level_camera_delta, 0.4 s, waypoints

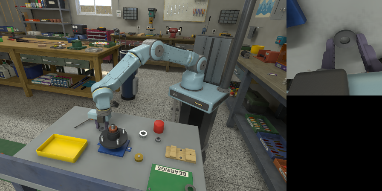R -169 489 588, 0 100 0, -97 0 23, 36. Camera 505, 1 46 89, 100 -3 0

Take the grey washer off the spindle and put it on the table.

R500503500500500500514
